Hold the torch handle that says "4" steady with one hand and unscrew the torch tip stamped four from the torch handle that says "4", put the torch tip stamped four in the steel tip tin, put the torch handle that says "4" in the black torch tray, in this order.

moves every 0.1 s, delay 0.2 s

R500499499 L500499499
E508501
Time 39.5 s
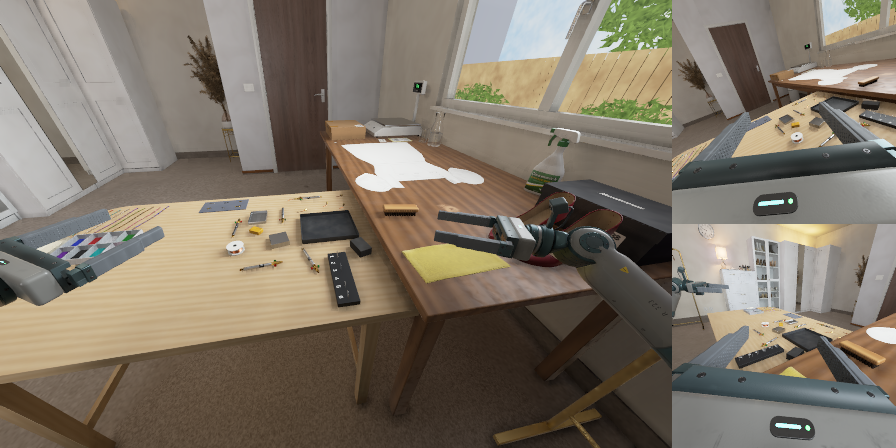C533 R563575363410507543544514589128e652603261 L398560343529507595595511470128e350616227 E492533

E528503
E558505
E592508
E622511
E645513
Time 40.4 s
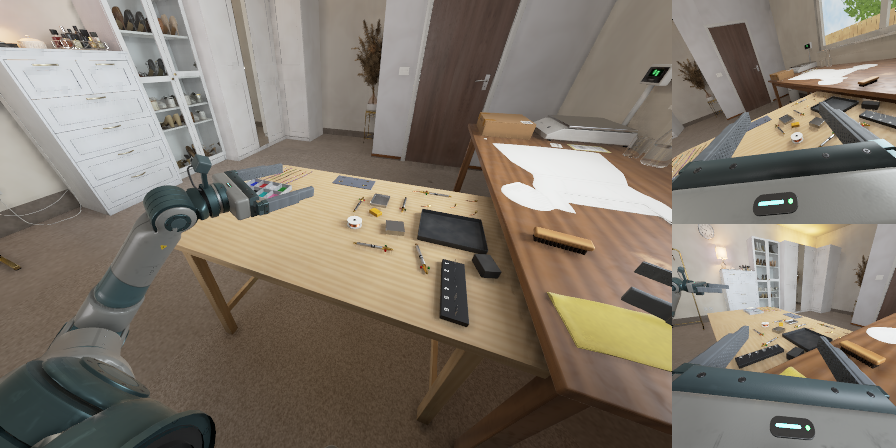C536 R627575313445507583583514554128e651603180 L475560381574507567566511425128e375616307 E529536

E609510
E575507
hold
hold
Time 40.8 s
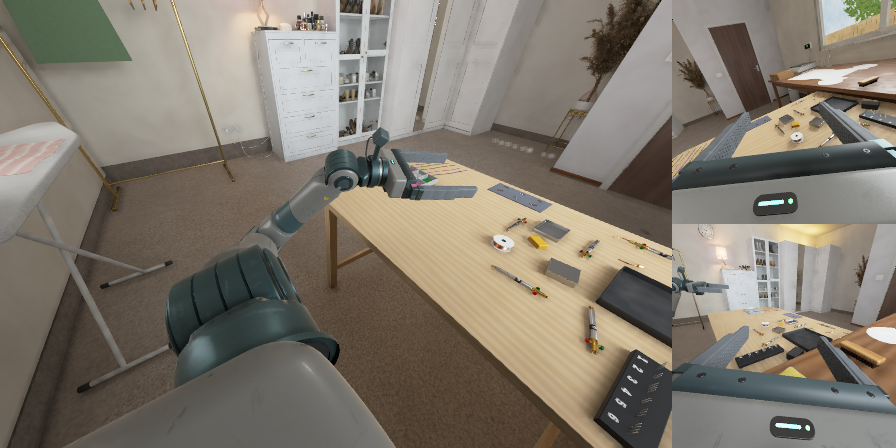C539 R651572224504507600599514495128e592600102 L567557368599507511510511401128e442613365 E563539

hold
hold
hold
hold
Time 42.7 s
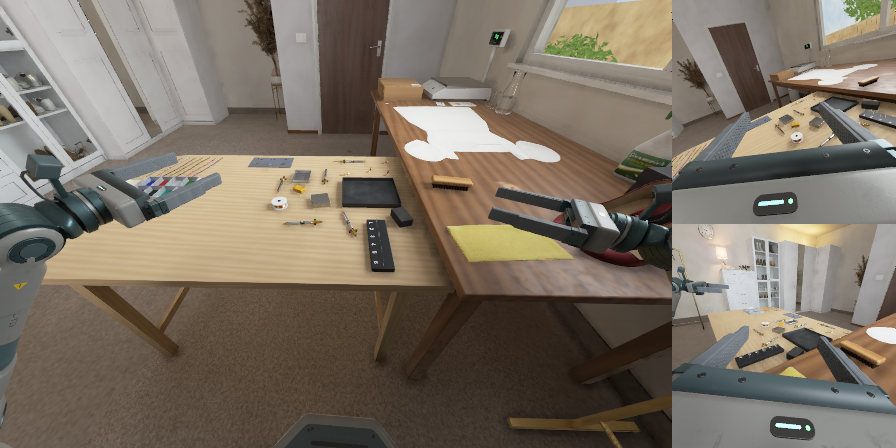C541 R588573350420507560560514579128e656601233 L422558361547507588587511453128e353614257 E500541

hold
hold
hold
hold
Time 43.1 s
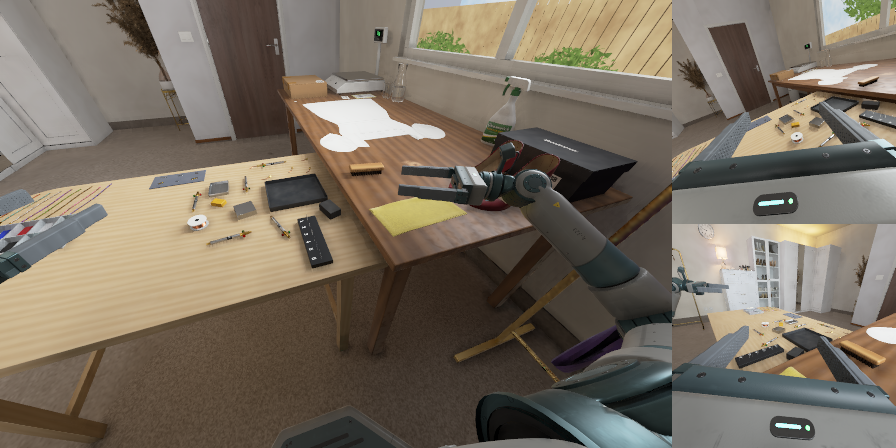C542 R542572379404507528529514595128e647600293 L383557333513507599598511486128e354613211 E483541

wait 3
R500495499e500497501 L500496499e500497500
R500490499e500491501 L500490499e500491500
R500482499e500483501 L500482499e500483500
R500475499e500476501 L500475499e500476501
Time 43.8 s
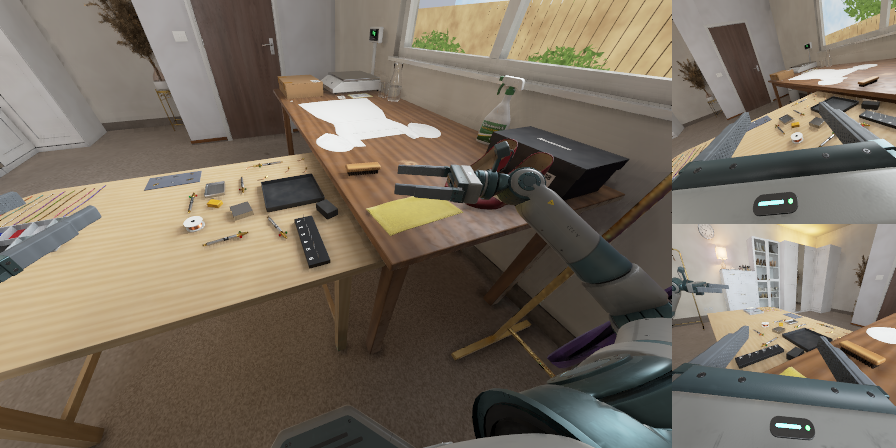C542 R540571380404507527527514595128e646600295 L381556331512507599599511487128e355613208 E483541

R500468499e500471502 L500468499e498470502
R500465499e501468502 L500466499e497468503
R500467499e500469502 L500467499e498469502
R500468499e500470501 L500468499e499470502
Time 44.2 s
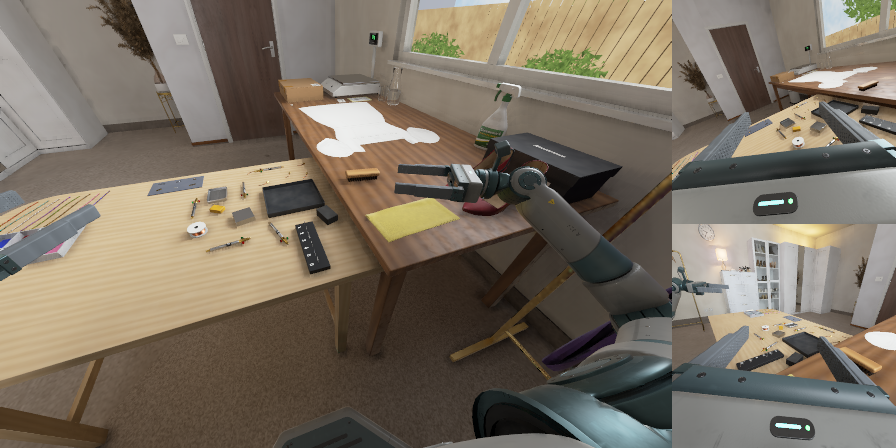C542 R538571376404507527528514595128e643600291 L379555329513507599598511486128e351613207 E483541

R500469499e500471501 L500469499e500471501
R500469499e500471501 L500470499e500471501
R500472499e500473500 L500472499e501473500
R500471499e500472500 L500471499e500472500
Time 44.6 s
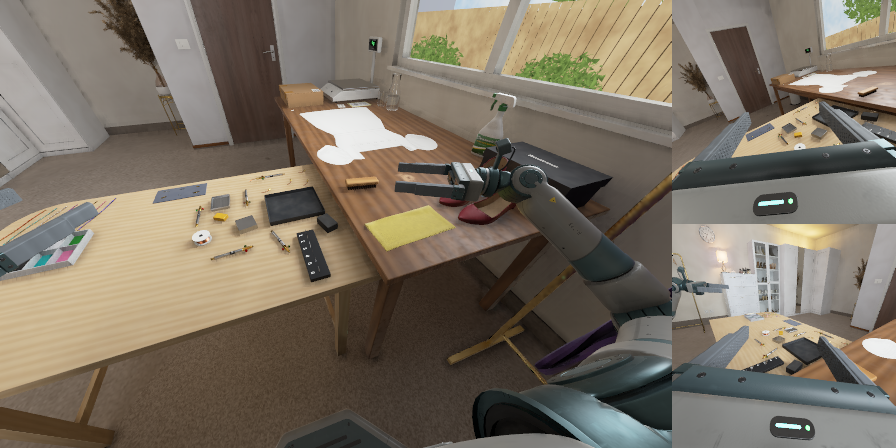C542 R536569377404507527527514595128e642599293 L378554328512507599599511487128e350611206 E483541

R500471499e500472500 L500471499e500472500
R501471499e499472500 L500471499e500472500
R500471499e499473500 L500472499e501472500
R500470499e499472501 L500470499e500471500
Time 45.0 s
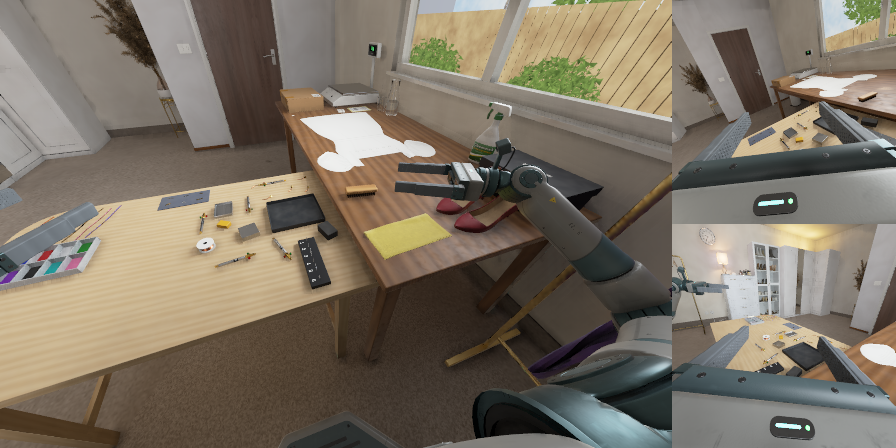C541 R539572379404507526526514595128e646601296 L380557329511507599599511488128e354614207 E483541

R500470499e500471501 L500470498e500471500
R500471498e500472500 L500471498e500472500
R500476498e499475499 L500476498e503476499
R500482498e498481498 L500482499e504482498
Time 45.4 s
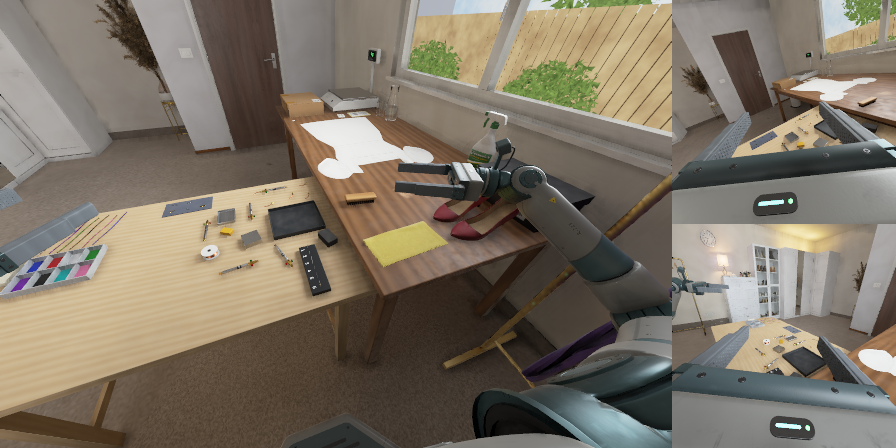C541 R537570378404507527527514595128e642600293 L378555328512507599599511487128e350613207 E483541

R500490499
hold
hold
hold
